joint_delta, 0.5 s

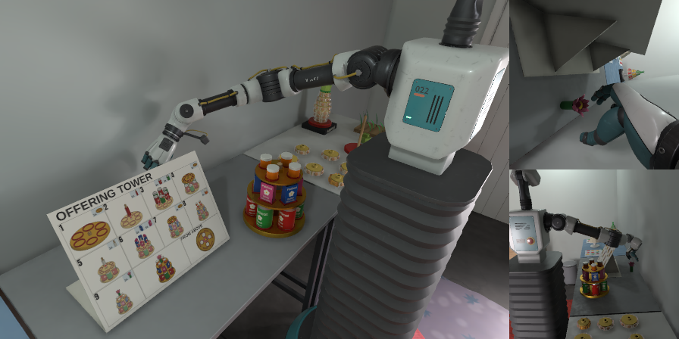R joints -4 70 69 103 -39 -87, 419 -688 136, 31 -37 -87, 77 63 1, 70, tips 15 4 125, 24 89 125, 6 89 125, -10 41 66, -21 39 59. Torso joints 446. Base. Camera 894 166 721, -65 -57 -50, -68 73 6

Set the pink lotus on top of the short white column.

R479516507525512496499t500499500i500500500m500500500r500500500l500500500 B523495516
